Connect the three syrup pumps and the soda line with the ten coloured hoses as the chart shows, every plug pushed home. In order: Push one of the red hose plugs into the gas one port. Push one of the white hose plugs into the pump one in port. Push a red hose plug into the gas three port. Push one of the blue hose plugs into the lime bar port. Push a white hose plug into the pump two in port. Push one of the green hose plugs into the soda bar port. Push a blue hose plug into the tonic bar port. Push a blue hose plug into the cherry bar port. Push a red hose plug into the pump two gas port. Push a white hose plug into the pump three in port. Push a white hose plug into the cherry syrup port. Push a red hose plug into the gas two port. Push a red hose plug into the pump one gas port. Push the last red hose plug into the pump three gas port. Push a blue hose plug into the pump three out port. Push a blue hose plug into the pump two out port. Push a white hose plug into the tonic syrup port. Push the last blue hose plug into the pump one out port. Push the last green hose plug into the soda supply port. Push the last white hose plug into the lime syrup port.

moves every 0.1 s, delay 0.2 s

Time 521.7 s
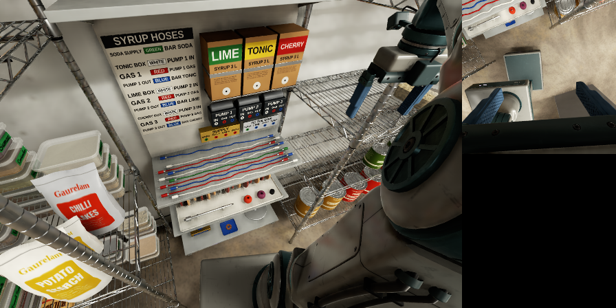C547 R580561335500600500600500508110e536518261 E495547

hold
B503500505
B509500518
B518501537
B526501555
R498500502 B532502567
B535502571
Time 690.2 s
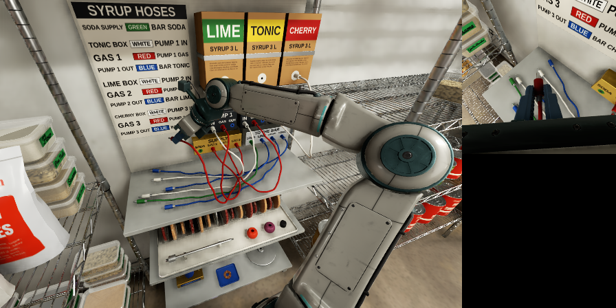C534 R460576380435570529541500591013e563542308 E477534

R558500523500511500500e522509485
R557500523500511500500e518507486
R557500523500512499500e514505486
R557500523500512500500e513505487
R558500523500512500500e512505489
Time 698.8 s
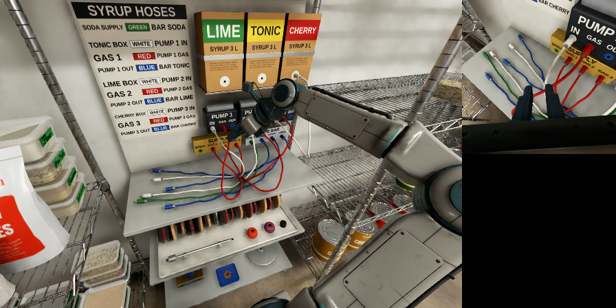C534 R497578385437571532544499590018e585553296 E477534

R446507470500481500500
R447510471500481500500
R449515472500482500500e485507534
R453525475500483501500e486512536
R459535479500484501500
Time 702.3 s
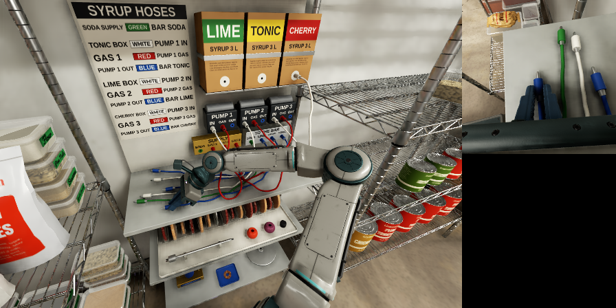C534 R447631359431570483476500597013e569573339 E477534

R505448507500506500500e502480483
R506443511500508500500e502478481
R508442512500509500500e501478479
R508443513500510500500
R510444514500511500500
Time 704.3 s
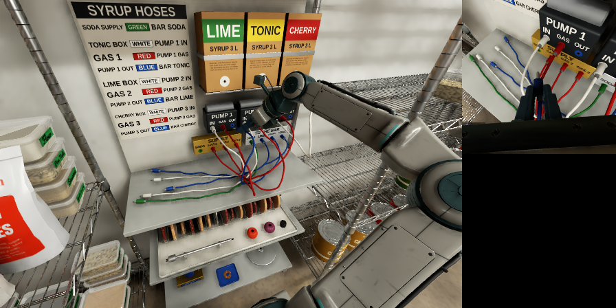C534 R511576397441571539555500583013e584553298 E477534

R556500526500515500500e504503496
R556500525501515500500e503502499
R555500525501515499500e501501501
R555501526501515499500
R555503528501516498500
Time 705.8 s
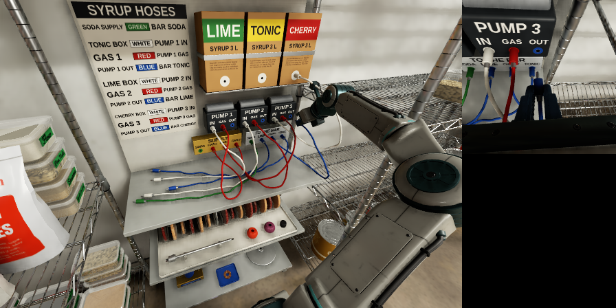C534 R572587432485570570593486534013e583555303 E477534

hold
hold
R497498510
R494497520
R492498524
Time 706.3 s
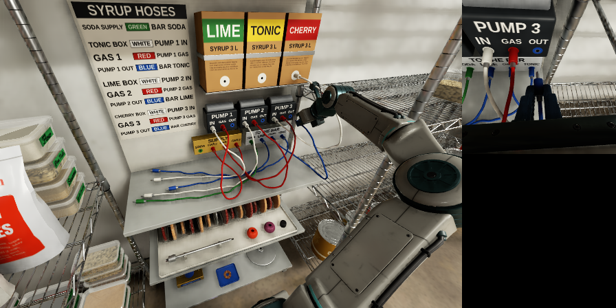C534 R572587432485570570593486533013e583554303 E477534

R493499520
R495499514
R496500511
R497500509
R497500509
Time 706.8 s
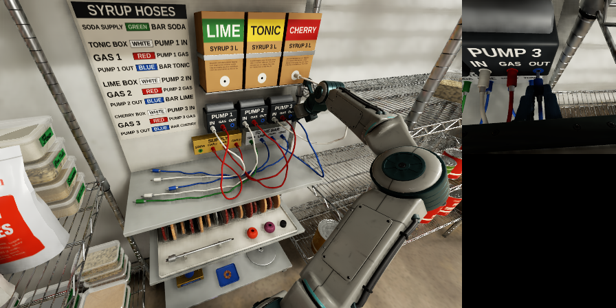C534 R569587442485570570593486534013e580557313 E477534

R496500511
R496500511
R496500512
R496500512
R497500511
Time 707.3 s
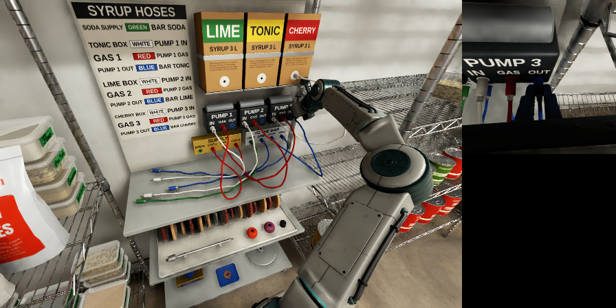C534 R568586446485571569593486534013e578559318 E477534

R497500512
R496500512
hold
R496500511
hold
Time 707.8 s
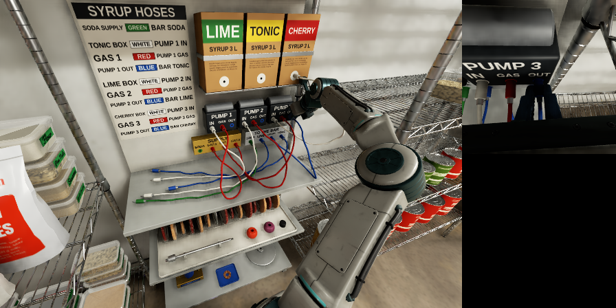C534 R567586447486572568593486534013e577559321 E477534

hold
R499500504
R501501499
R502500498
R501500498
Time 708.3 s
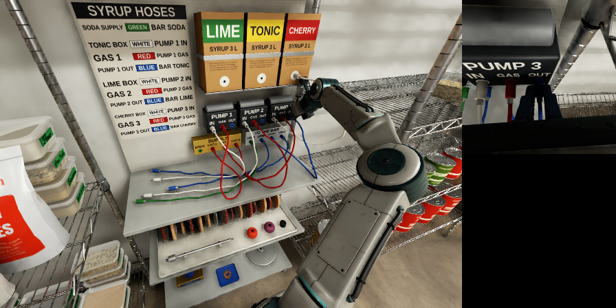C534 R568587446486571569593486534013e577559319 E477534

hold
R501500498500500500500
R502500498
hold
hold
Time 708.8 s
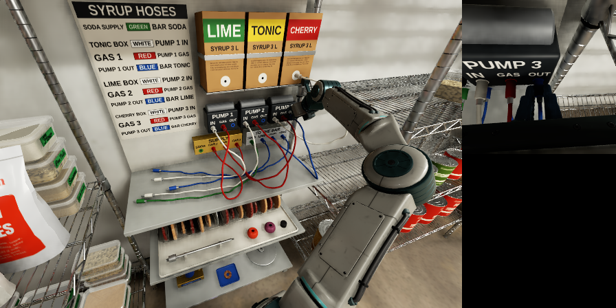C534 R568587445486570570593486533013e579559317 E477534

hold
R502500499499500500515
R501500500499500500511
hold
hold
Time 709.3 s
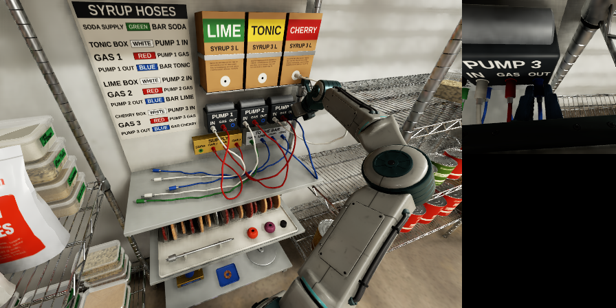C534 R568587446485570570593486533027e579559317 E477534

R498500500
hold
hold
hold
hold
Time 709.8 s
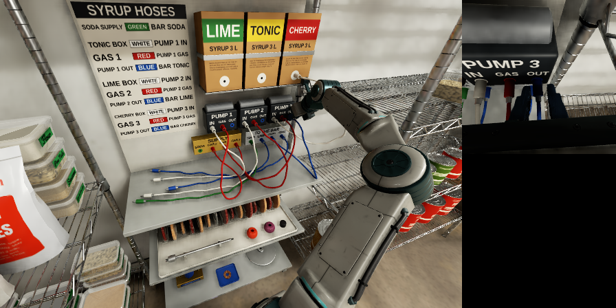C534 R568587446486570570593486533024e578559318 E477534

R503491490
R504481479
R498473464500497502500
R485475456499495504494
R472482451498493505500
R461488451497491506500
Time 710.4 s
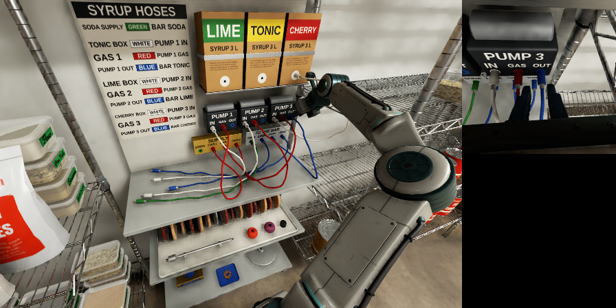C534 R568579436483570569593488535024e580555311 E477534

R454494455496489506500
R450496459497489505500
R445498465497489504500
R442500469498489503500
R440503475498489502500
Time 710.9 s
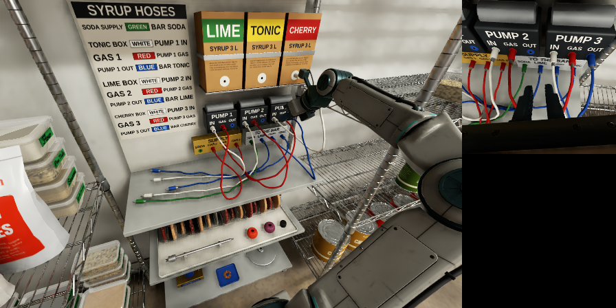C534 R547574414467570563587497549018e582549293 E477534

R439505479499489501500
R438505482500489501500
R438506483500489500500e493496508
R438506482500489500500
R439506482499489500500
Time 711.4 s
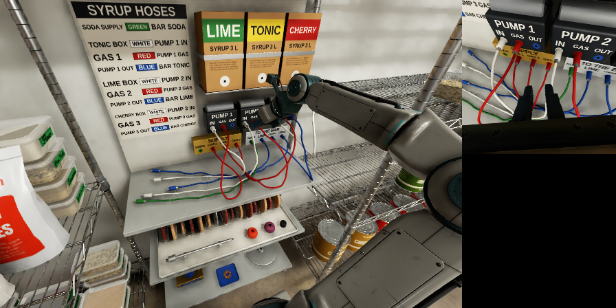C534 R518576402455570555577500564018e578545289 E477534

R439505482500490500500
R439505482500490500500
R439506483500490500500
R440506483500489501500
R439505482500489501500e480496521
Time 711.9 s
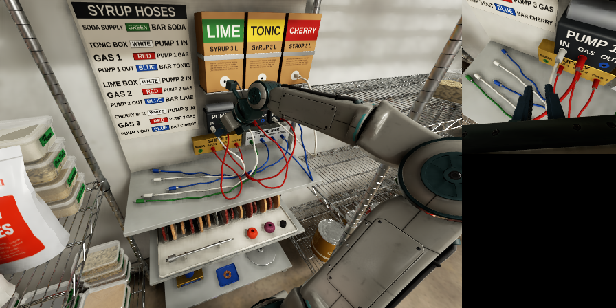C534 R490579394447571547566499575018e571542295 E477534

R439505482500490500500e478496523
R439507485500490500500e474496525
R440511489500490500500e471498527
R443518498500490501500
R447524507500491501500
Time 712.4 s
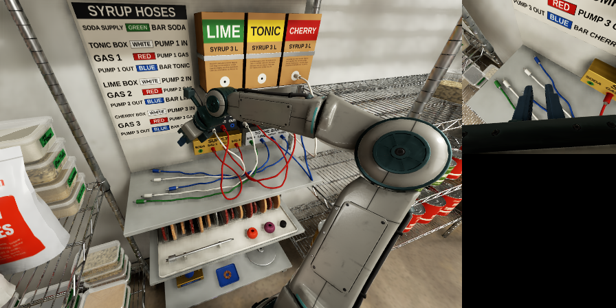C534 R457582386439571535550500587018e560539306 E477534

R456532519500493501500
R464537528500495500500
R471541535500496500500
R475541537501496500500
R480538535501497500500
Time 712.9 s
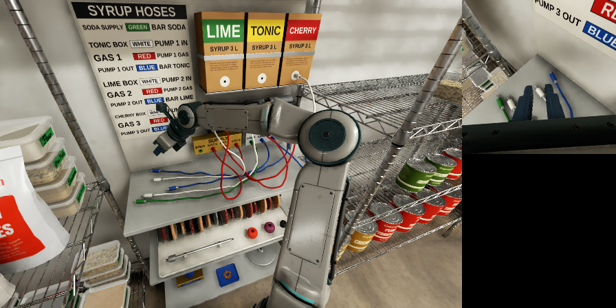C534 R433597393435571526538500593018e545544325 E477534

R484533530
R488524522500499500500
R492516515
R497508509
hold
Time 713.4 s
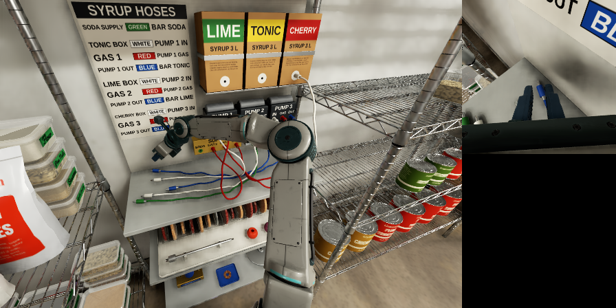C534 R424613406434571523533500594018e536557343 E477534

hold
hold
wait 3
R501500500
hold
hold
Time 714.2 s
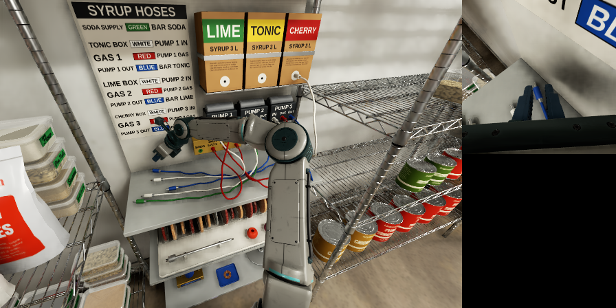C534 R424614408434571524534500594018e534559344 E477534

hold
R498511500500500500508
R495522500500501500500
R492532501500502500500
R492533501
R494528501500501500500
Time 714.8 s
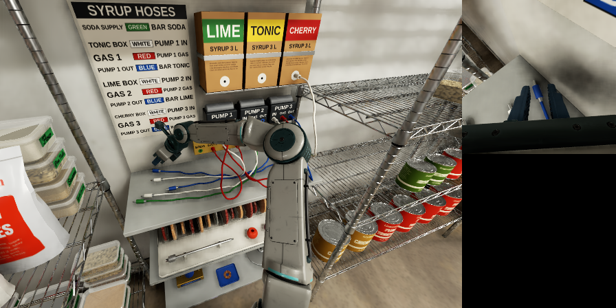C534 R423620408434571524534500594026e534560345 E477534

R496520501
R498511501
R499508501
hold
hold
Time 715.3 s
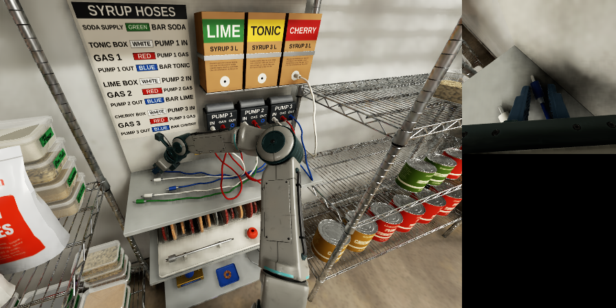C534 R420631408434571525536500593026e530564348 E477534

R500500500500500500474
hold
hold
hold
hold
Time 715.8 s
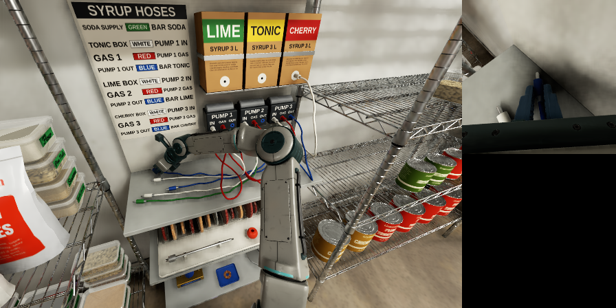C534 R420631409434571525536500593013e530564349 E477534

hold
R502490492
R506478483
R510464474500501500500
R514457472500502500500
R517453472500503500500
R519452474500504500500
R520452475500505500500
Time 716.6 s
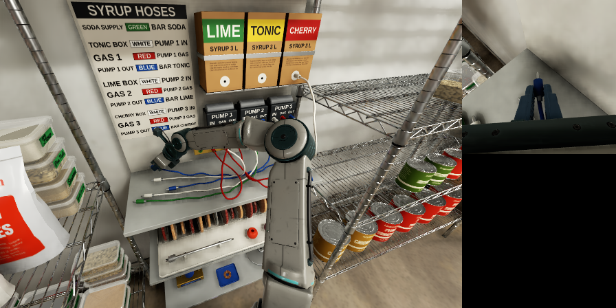C534 R424619400434571526537500593013e535554340 E477534

R520451475500505500500
R521451476500505500500
R522452478499506500500
R528455481499507500500
R536459486500508500500
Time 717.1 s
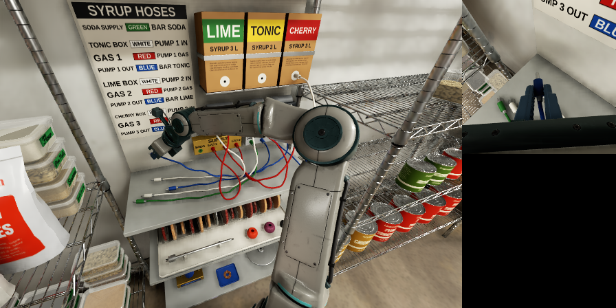C534 R434595388437570532545499589013e542539319 E477534

R546468496500509500500
R552477505499510500500
R556487513499511500500
R557494518500511500500
R557499520500511500500
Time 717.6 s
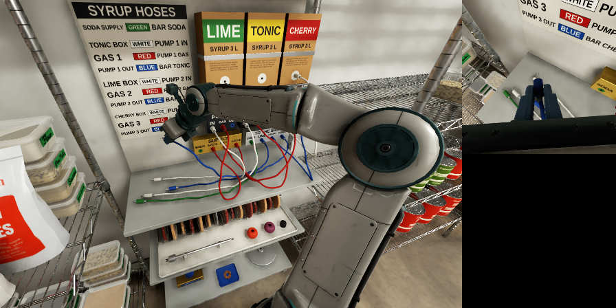C534 R453577383442571541557500582013e552534300 E477534

R557499521500511500500
R558499521500511500500e519506488
R557500521500511500500e517506489
R557500521500511500500e515505490
R557500520500511499500e512504491
